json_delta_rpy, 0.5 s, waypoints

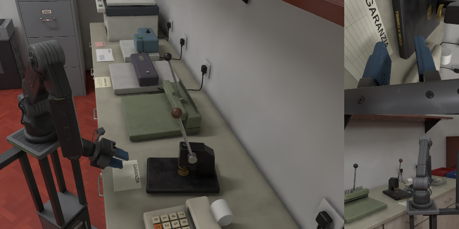R 328 74 81, 62 58 -53, 39 35 85, 34. Camera 838 -513 819, -39 73 -57, 86 50 5

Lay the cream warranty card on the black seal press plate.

{"arm": {"position": {"x": 26.8, "y": 26.5, "z": -33.8}}}
